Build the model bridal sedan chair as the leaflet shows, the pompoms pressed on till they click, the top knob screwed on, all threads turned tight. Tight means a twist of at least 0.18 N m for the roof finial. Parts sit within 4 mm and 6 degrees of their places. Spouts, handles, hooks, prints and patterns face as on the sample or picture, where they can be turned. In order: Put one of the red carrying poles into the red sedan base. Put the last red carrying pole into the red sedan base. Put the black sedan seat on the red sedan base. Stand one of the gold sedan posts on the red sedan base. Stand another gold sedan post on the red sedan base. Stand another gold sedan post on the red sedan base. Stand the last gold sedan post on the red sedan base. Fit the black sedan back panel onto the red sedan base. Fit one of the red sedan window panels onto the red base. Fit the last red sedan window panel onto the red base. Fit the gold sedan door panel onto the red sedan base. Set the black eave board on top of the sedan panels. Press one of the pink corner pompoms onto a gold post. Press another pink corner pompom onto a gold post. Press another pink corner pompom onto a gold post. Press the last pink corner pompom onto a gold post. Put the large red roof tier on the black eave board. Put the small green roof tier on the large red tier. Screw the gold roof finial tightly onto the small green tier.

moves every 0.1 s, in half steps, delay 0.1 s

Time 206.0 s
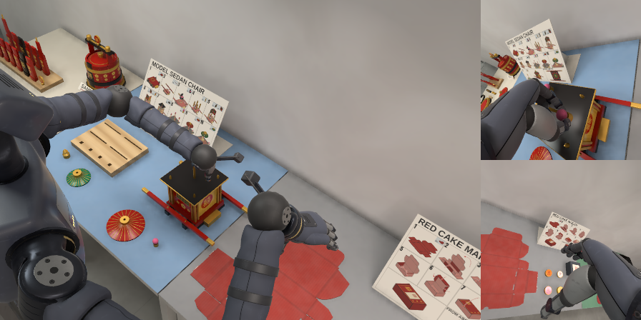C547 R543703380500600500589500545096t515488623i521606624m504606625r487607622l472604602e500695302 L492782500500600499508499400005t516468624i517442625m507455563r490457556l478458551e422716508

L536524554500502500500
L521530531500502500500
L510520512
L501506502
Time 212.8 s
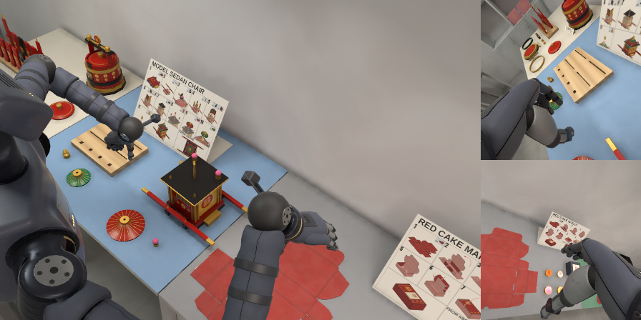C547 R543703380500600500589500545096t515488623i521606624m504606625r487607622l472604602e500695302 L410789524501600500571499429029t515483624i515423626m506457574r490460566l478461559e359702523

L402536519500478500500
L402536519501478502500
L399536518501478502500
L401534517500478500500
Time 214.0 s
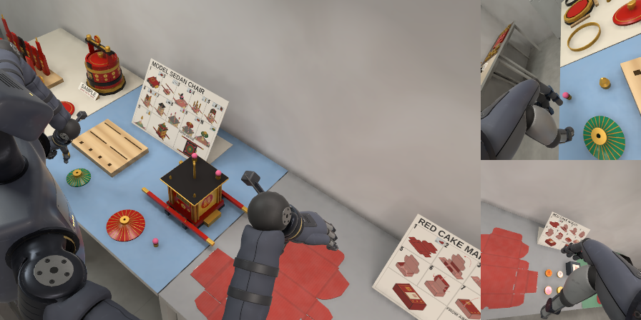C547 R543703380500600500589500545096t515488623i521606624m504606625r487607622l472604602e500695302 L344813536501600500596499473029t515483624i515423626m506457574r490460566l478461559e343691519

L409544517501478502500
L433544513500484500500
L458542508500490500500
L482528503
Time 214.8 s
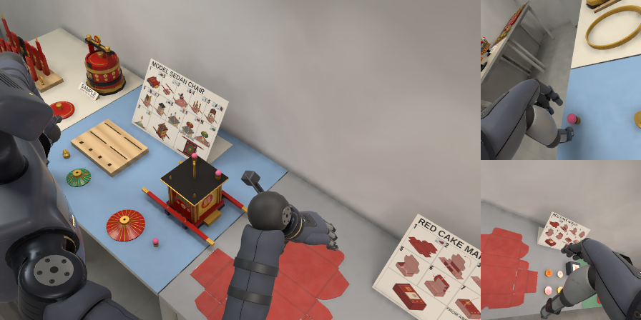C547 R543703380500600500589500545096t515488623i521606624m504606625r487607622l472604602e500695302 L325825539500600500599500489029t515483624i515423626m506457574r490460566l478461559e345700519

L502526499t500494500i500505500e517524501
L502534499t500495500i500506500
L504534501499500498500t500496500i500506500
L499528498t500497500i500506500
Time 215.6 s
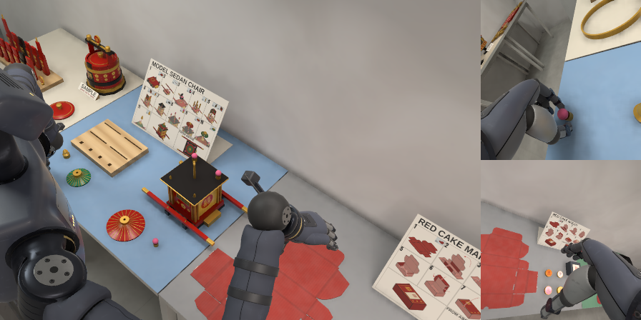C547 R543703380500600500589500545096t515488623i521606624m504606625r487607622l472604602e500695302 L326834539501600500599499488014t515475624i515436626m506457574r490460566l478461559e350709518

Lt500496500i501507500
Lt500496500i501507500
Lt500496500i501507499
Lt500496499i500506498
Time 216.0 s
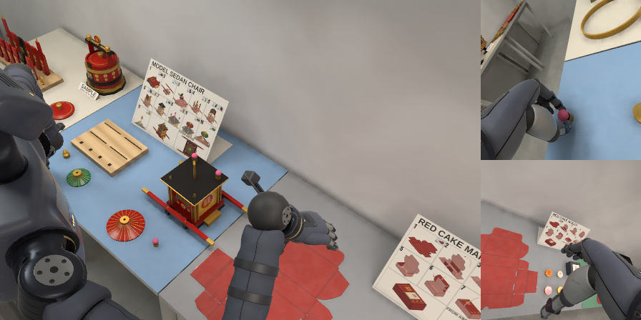C547 R543703380500600500589500545096t515488623i521606624m504606625r487607622l472604602e500695302 L326834539500600500599500488007t515471625i516442627m506457574r490460566l478461559e350709518

Lt501488496i502512495m500500497r500500497l501500498
Lt502480493i503518492
Lt502480493i503518492m500500497r500500497l501500497
Lt502480494i504519492m500500497r500500497
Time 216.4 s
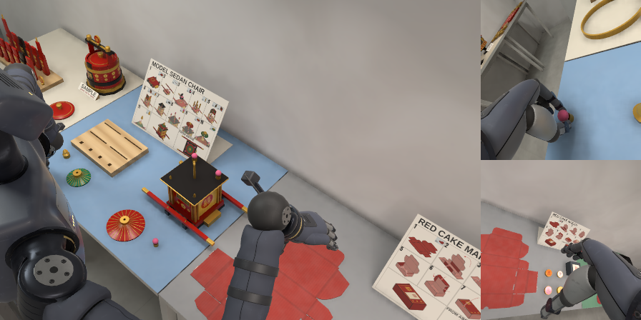C547 R543703380500600500589500545096t515488623i521606624m504606625r487607622l472604602e500695302 L326834539500600500599500488005t515470624i516444625m506456572r490460564l479461557e350709518

Lm500500497r500500497l501500498
Lm500500497r500500497l500500498
Lt507482494i492518491m500500497r500500497l500500498
Lt510483494i491518491m500500497l500500498
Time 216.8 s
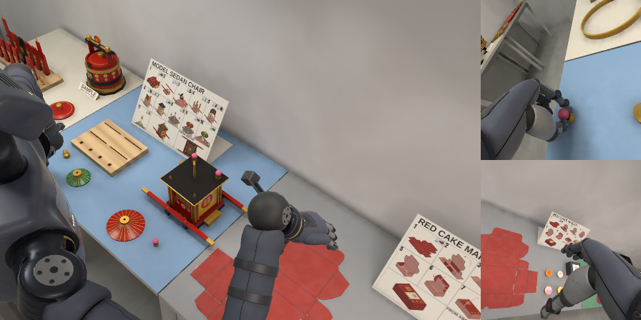C547 R543703380500600500589500545096t515488623i521606624m504606625r487607622l472604602e500695302 L326834539500600500599500488000t510466623i528448625m506456568r490460560l479460555e350709518

L502496499t513483494m500500497r500499498l500499498
L506476498500504500500i498519491m500500497l500499498
L513458496500506500500i500518492m500499498r500499498
L527458492500510500500
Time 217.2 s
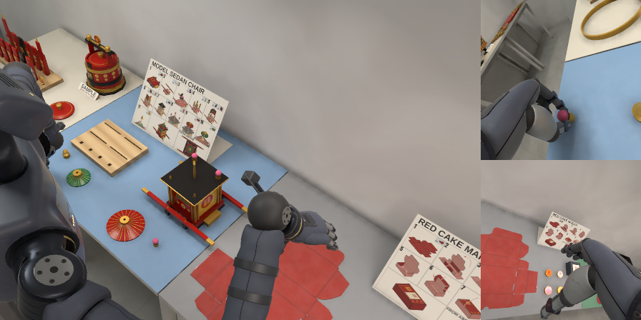C547 R543703380500600500589500545096t515488623i521606624m504606625r487607622l472604602e500695302 L326831539500600500599500487005t516470624i520445626m506456564r491459558l479459552e348704519

L540466489500514500500t506480493i499519491m500499499r499499499l500499499
L548472486500514500500e482478497
L551474488500516500500e475484492
L556474486500518500500t502480493i503517493r500498499e479488493
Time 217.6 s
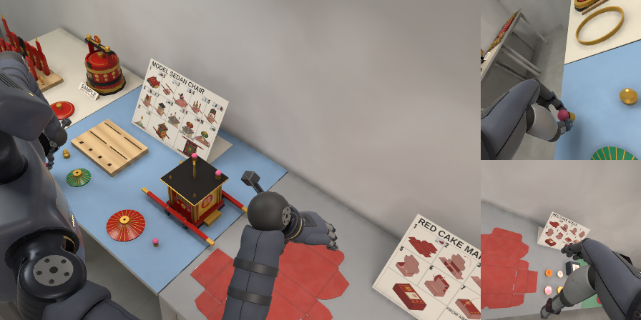C547 R543703380500600500589500545096t515488623i521606624m504606625r487607622l472604602e500695302 L336823536500600500597500477005t521470624i516445625m506455563r490458556l478459551e344699518

L567474485500520500500e491494496
L578474480500522500500
L591472477499526498500t499481494
L597470477499528498500
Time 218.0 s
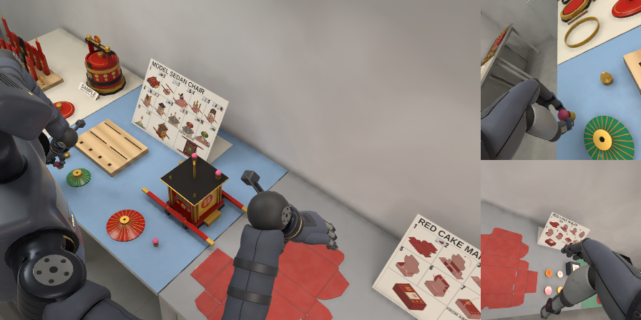C547 R542703380500600500589500545096t515488623i521606624m504606625r487607622l472604602e500695302 L351817532500600500592500461005t521470624i516444625m506455563r490457556l478458551e343698518

L595468477500528500500
L595468475500528500500
L595468475499530498500t499480494i503518493
L595470475501530498500
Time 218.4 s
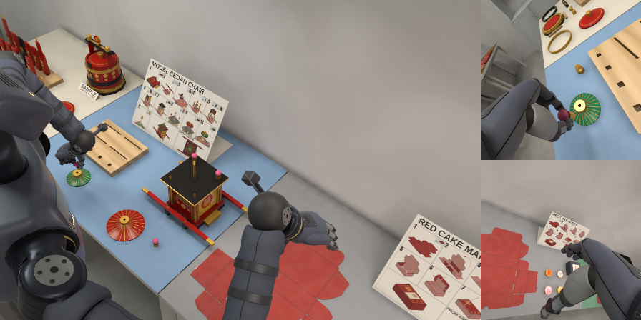C547 R543703380500600500589500545096t515488623i521606624m504606625r487607622l472604602e500695302 L372810527500600500581500442005t520470624i516444625m506455563r490457556l478458551e345701518

L595470475502528499500
L597468475500528500500
L595468475500528500500t500481493i504520491
L595468475500528500500
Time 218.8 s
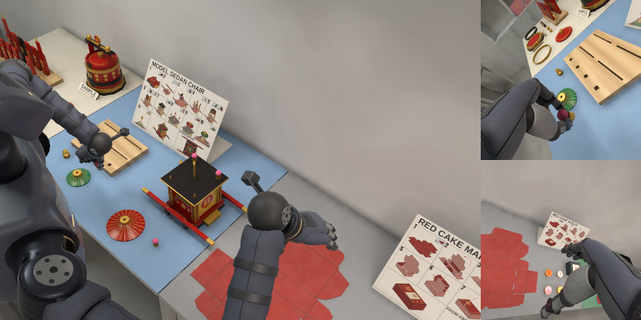C547 R543703380500600500589500545096t515488623i521606624m504606625r487607622l472604602e500695302 L393803522500600500567500426005t518469624i516443626m506455563r490457556l478458551e349709518

L595468475500530500500
L595468475499530498500
L595468475499528498500
L595468475500528500500e556538499
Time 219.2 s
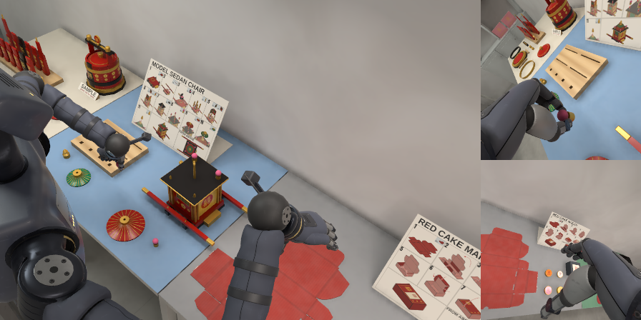C547 R543703380500600500589500545096t515488623i521606624m504606625r487607622l472604602e500695302 L414796517500600500549500413005t518469624i516444625m506455563r490457556l478458551e358719517

L595470475500528500500t499481493i503519492e562534497
L595470475500528500500e561530495
L595468475500528500500
L595472475499528498500
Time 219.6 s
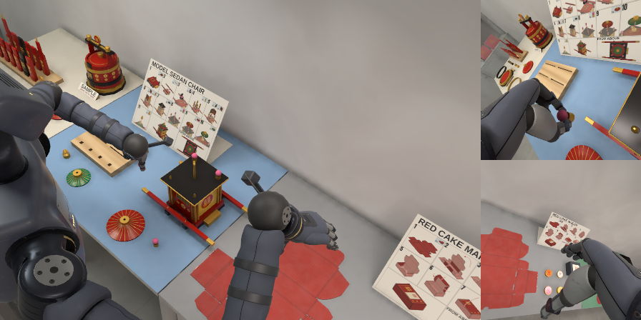C547 R543703380500600500589500545096t515488623i521606624m504606625r487607622l472604602e500695302 L436789511500600500529500404005t515470624i516444625m506455563r490457556l478458551e372726516

L593476476499528498500
L577492478500524500500
L552510485500518500500
L527516492499510498500
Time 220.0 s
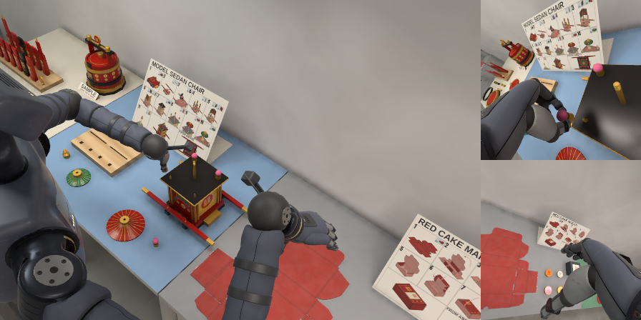C547 R543703380500600500589500545096t515488623i521606624m504606625r487607622l472604602e500695302 L454785507499600499510500400005t515470624i516444625m506455563r490457556l478458551e384730514

L508508498
L500502500t503481494
hold
hold
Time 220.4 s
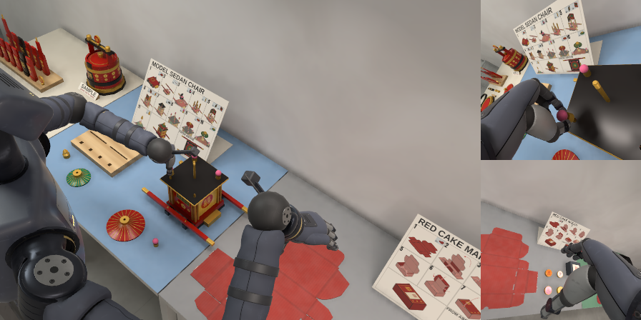C547 R542703380500600500589500545096t515488623i521606624m504606625r487607622l472604602e500695302 L456787506500600499507499400005t515470624i516444625m506455563r490457556l478458551e385730513

L502502499t504472489i505526487
L501506498t504470488i505528486
L499510496
L498510499i505528485
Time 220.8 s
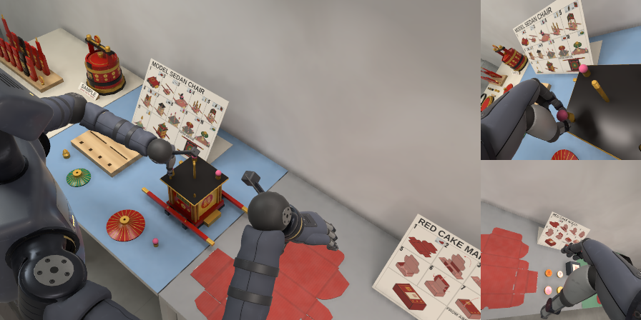C547 R543703380500600500589500545096t515488623i521606624m504606625r487607622l472604602e500695302 L456788506500600499507499400005t515469624i517444625m506455563r490457556l478458551e385731513

L498510499
L499512498
L500514500
L500500500500500500500
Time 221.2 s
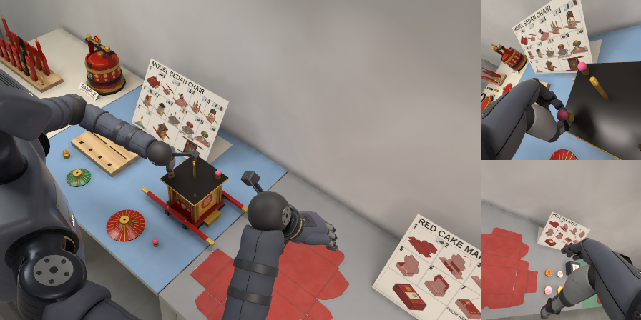C547 R542703380500600500589500545096t515488623i521606624m504606625r487607622l472604602e500695302 L456790505501600500507500400005t515469624i517445625m506455563r490457556l478458551e385732513

hold
hold
hold
hold
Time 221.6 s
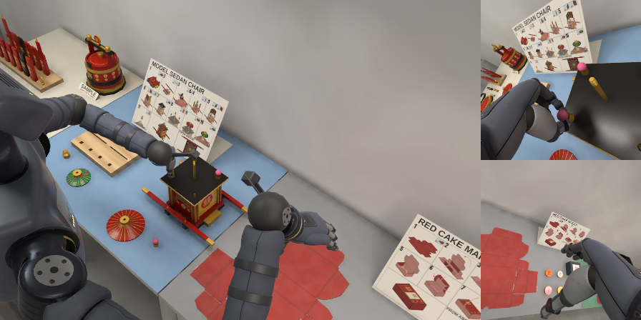C547 R543703380500600500589500545096t515488623i521606624m504606625r487607622l472604602e500695302 L457789506501600499507499400005t515469624i517445625m506455563r490457556l478458551e385732513

hold
hold
L498494501501500502500
L498488501t506470488i505528486
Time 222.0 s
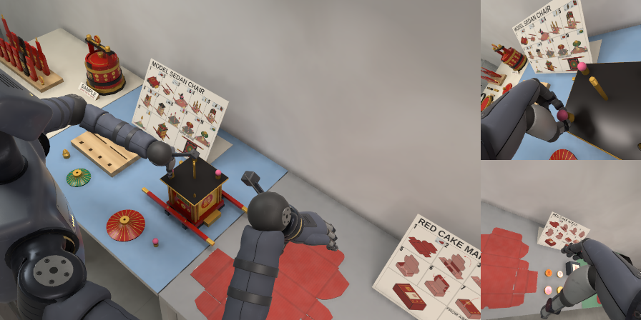C547 R543703380500600500589500545096t515488623i521606624m504606625r487607622l472604602e500695302 L456789505500600500507500400005t515469624i517445625m506455563r490457556l478458551e385732513

L500488500
hold
hold
hold
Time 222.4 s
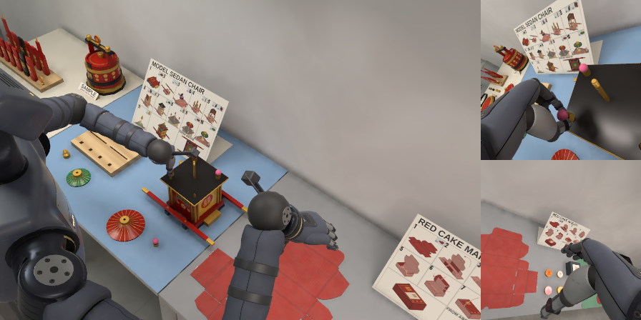C547 R543703380500600500589500545096t515488623i521606624m504606625r487607622l472604602e500695302 L456787505500600500507500400005t516469624i516444625m506455563r490457556l478458551e385731513

L501502502
L500504500498500501500
L498508499
L498510501498502501500
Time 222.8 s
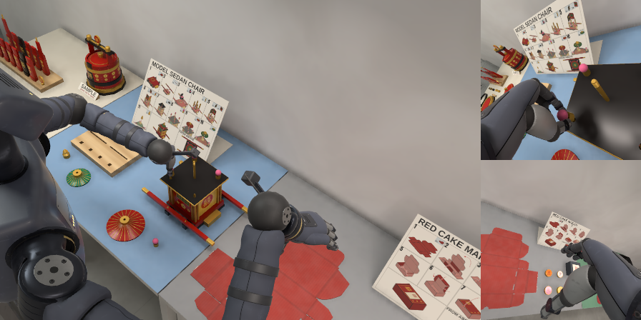C547 R543703380500600500589500545096t515488623i521606624m504606625r487607622l472604602e500695302 L456788505500600499507499400005t516469624i516444625m506455563r490457556l478458551e385731513

L500510500
L500510500
L499512498
L499516498
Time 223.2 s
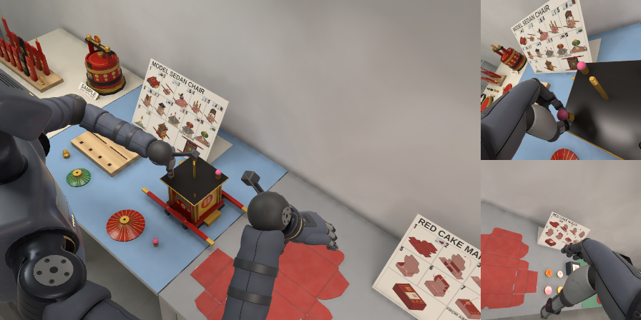C547 R542703380500600500589500545096t515488623i521606624m504606625r487607622l472604602e500695302 L456790505499600499506499400005t517469624i516444625m506455563r490457556l478458551e385732513

L501512502
L501510502t503471487
L500510500
L501510498
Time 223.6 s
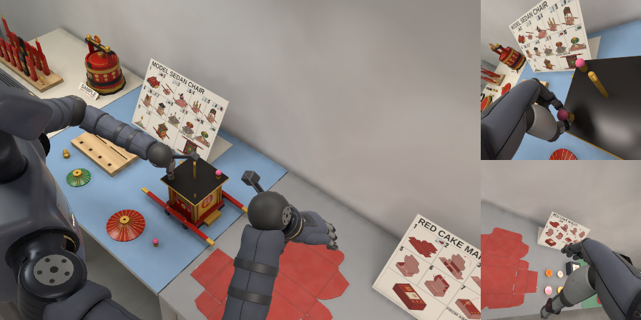C547 R543703380500600500589500545096t515488623i521606624m504606625r487607622l472604602e500695302 L456793506499600498506498400004t516469624i516444625m506455563r490457556l478458551e384733512

L499512498i506529485
L500512500
L501500502
L500500500
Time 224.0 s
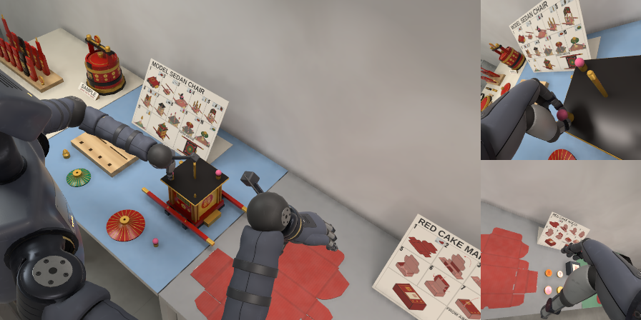C547 R542703380500600500589500545096t515488623i521606624m504606625r487607622l472604602e500695302 L456793506500600499507499400004t516468623i516444625m506455563r490457556l478458551e385733512

hold
hold
hold
hold
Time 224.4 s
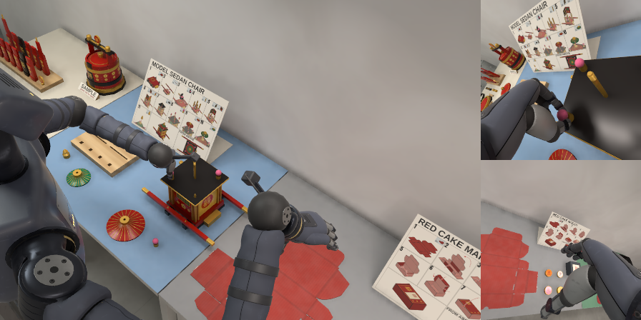C547 R543703380500600500589500545096t515488623i521606624m504606625r487607622l472604602e500695302 L456793506499600499506499400004t516469623i516444625m506455563r490457556l478458551e385733512

Lt502482494i503518492
Lt500497499i500503499
Lt500501500i500499500
Lt500502500i500498500
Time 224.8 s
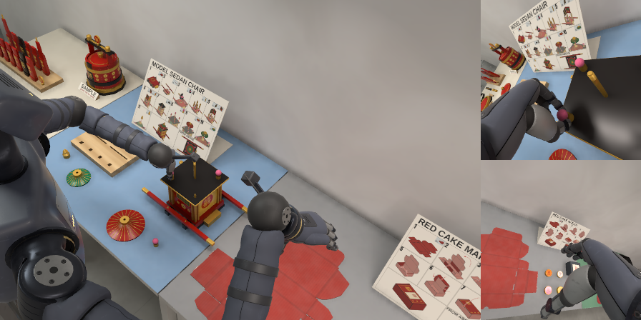C547 R543703380500600500589500545096t515488623i521606624m504606625r487607622l472604602e500695302 L456793506499600499506499400006t516470624i516443626m506455563r490457556l478458551e385733512

Lt500503500i499497500
Lt500505500i499492500m500500502r500501501l500501501
Lt500510500i499487499m500499504r500501502
Lt500506501i500490500m500500505r500502506l501502505
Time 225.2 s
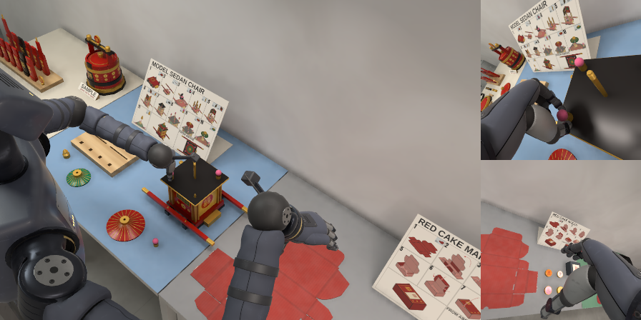C547 R543703380500600500589500545096t515488623i521606624m504606625r487607622l472604602e500695302 L456793505499600498506498400014t515475624i515437626m506455564r490458556l478459551e385733512

Lt500501501m500502508r500501504l501501504
Lm500502506r500501506l501502504
L499494498r500501505l500500504
L499478498m500500502
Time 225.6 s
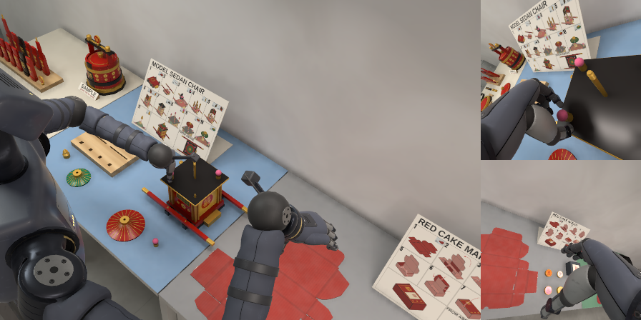C547 R543703380500600500589500545096t515488623i521606624m504606625r487607622l472604602e500695302 L456793505499600498506498400021t516478625i515428626m506457572r490459563l479461557e385733512

L499466498m500500502r500500502l500500502
L499466498502498499500
L499474498
L499486498502500499500
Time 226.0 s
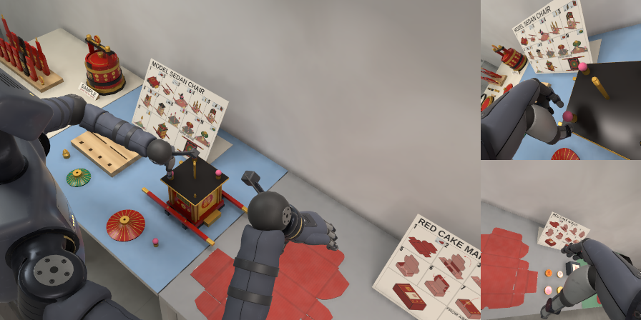C547 R543703380500600500589500545096t515488623i521606624m504606625r487607622l472604602e500695302 L456786505500600499507499400020t516478625i515428626m506457574r490460566l478461559e385731513

hold
hold
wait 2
Lt500494500i500506500
hold
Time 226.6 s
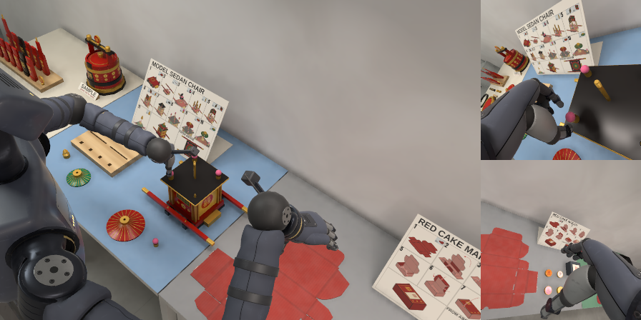C547 R543703380500600500589500545096t515488623i521606624m504606625r487607622l472604602e500695302 L456785505500600500507500400020t516477625i515429626m506457574r490460566l478461559e385731513

Lt500494500i500506500
Lt499495500i500506500
Lt499495500i500506500
Lt499495500i500507500
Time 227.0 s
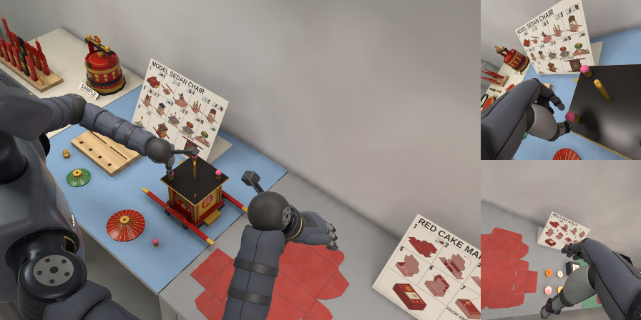C547 R543703380500600500589500545096t515488623i521606624m504606625r487607622l472604602e500695302 L456785505500600500507500400008t515470625i516437626m506457574r490460566l478461559e385731513

Lt500494500i501507500
Lt500494500i501507500
Lt500494499i501507499
Lt500494499
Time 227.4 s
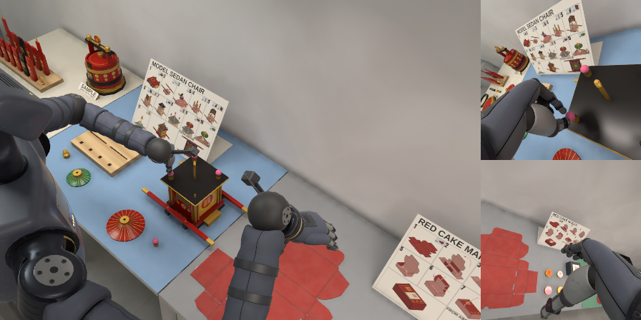C547 R543703380500600500589500545096t515488623i521606624m504606625r487607622l472604602e500695302 L456785505500600500507500400000t515463625i516445626m506457574r490460566l478461559e385731513

Lt501497499i501505499
Lt502485494i503516493m500500498r500500498l501499499
Lt502486495i503515494m500500497r500500497l501499497
Lt500496499i499505498m500500497r500500497
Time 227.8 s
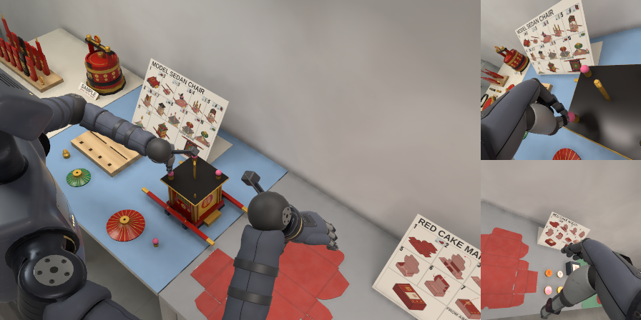C547 R543703380500600500589500545096t515488623i521606624m504606625r487607622l472604602e500695302 L456785505500600500507500400000t515459624i519450625m506457573r490460565l479461559e385731513

Lt500498499i498503499m500500497r500500497l500500498
Li498503499m500500497r500500497l500500498
L500502500m500500497r500499498
L500508500l500499499
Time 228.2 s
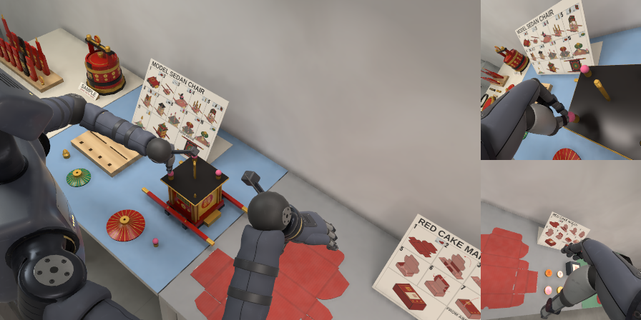C547 R543703380500600500589500545096t515488623i521606624m504606625r487607622l472604602e500695302 L456785505500600500507500400000t515460624i517449626m506457569r490460561l479460555e385731513

L500514500
L500514500
L499516498t501493498i501506498m500500501r500500501l500500501
L500520500m500500502l500501501
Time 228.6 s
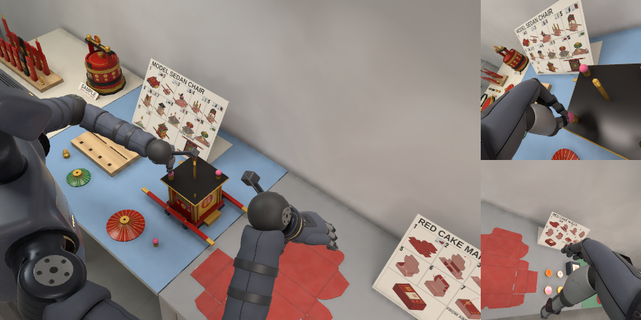C547 R542703380500600500589500545096t515488623i521606624m504606625r487607622l472604602e500695302 L456787505500600500507500400000t515461624i517450625m506457567r490459560l479459555e385732512

L498522501m500500503r500500502l501501502
Lt501492498i501506498
hold
hold
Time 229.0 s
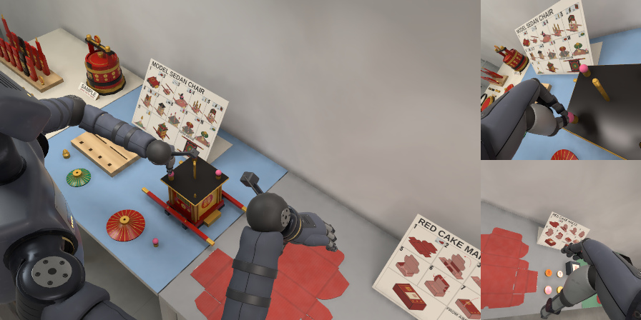C547 R542703379500600500589500545096t515488623i521606624m504606625r487607622l472604602e500695302 L456787505501600501507501400000t514461624i517451625m506457570r490459563l479460557e385732512

hold
L498512499
L498504499
L500496500
L500490500t501491498i500507498
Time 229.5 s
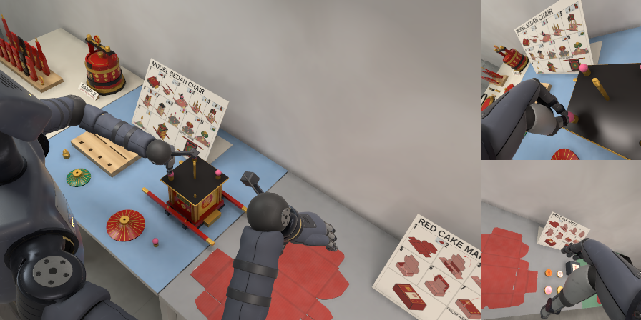C547 R543703380500600500589500545096t515488623i521606624m504606625r487607622l472604602e500695302 L456787505500600500507500400000t514461624i517450625m506457571r490459563l479460557e385732513

L500490500t502490497i501508497
Lt502489496i502510496
Lt502488496i502511496
Lt502487496i502512495m500500499r500500499l500500499
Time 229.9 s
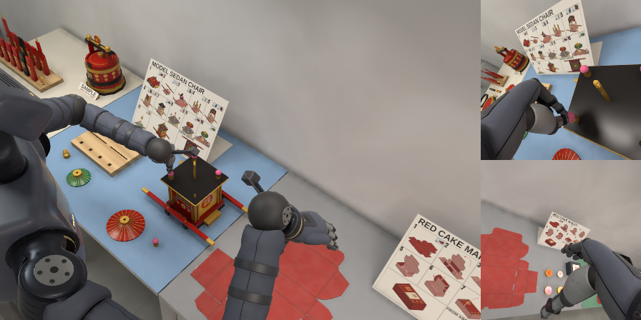C547 R543703380500600500589500545096t515488623i521606624m504606625r487607622l472604602e500695302 L456785505500600500507500400000t514459624i517450625m506457571r490459563l479460557e385732513

L500498500
L497482490500502500500t502496498i500504498m500500501r499500500l500500501
L492468473500504500500t501512500i498487501m500500503r499500502e505492505
L482478445500506500500t501523500i497474500m500500504r500501503l500501502e507504496
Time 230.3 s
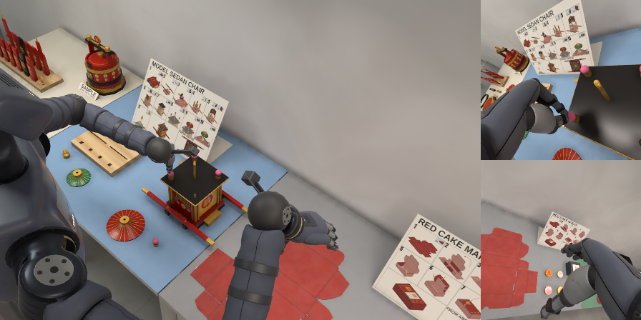C547 R543703380500600500589500545096t515488623i521606624m504606625r487607622l472604602e500695302 L456783503500600500506500400000t514459624i517448625m506457571r490459562l479460557e385731513

L477496417500508500500t500522501r500501503l500500502e518510491
L475512405500510500500t500514500r500500502l500500502e542490501
L477520405500510500500e562472507
L478534413501508502500e563484497
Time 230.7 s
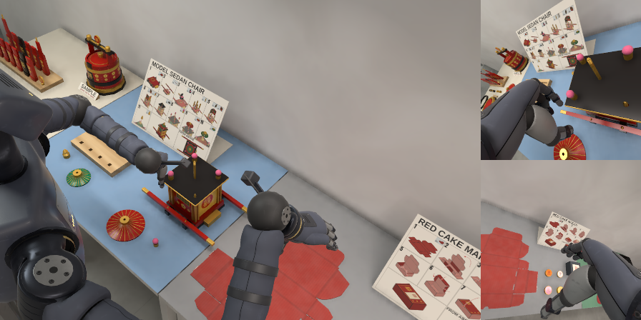C547 R542703380500600500589500545096t515488623i521606624m504606625r487607622l472604602e500695302 L451783485500600500499500400027t515482625i515424626m506457574r490460566l478461559e393729513

L477548419499508502500e555506480
L481566431498508501500e535526469
L484578444500508500500e517540464
L487588462500506500500e505542465
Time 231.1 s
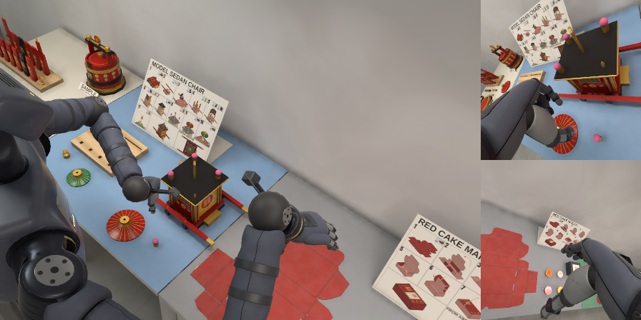C547 R543703380500600500589500545096t515488623i521606624m504606625r487607622l472604602e500695302 L447795469500600500493500400029t515483624i515423625m506457574r490460566l478461560e402734507

L493596475498506501500e500536471
L497596488e499532473
L499590496500504500500e497528476
L500574500e498522480
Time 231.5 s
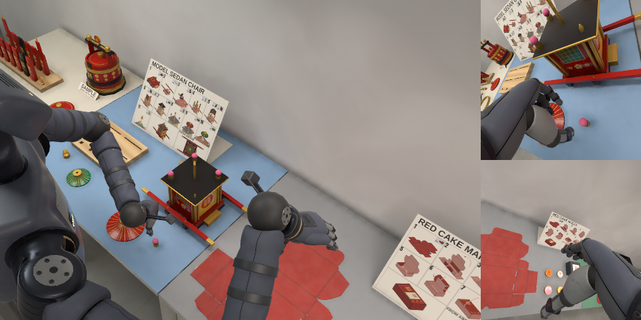C547 R543703380500600500589500545096t515488623i521606624m504606625r487607622l472604602e500695302 L445816464499600500490500401029t515483624i515423625m506457574r490460566l478461560e402742500

L500552500
L498526499
hold
L500500500
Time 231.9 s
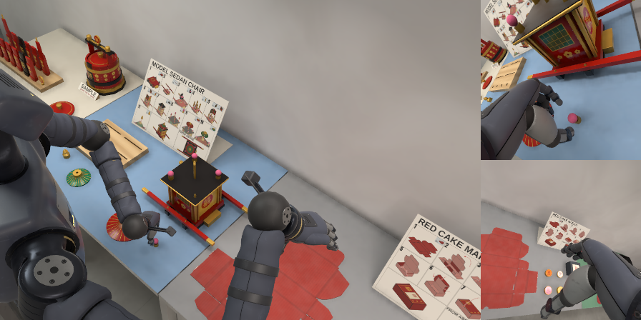C547 R543703380500600500589500545096t515488623i521606624m504606625r487607622l472604602e500695302 L445825464499600500489500401029t515483624i515423625m506457574r490460566l478461560e402744498

hold
L501502502t500495500i500505500
L500512500499500498500
L500524500t500495500i500506500
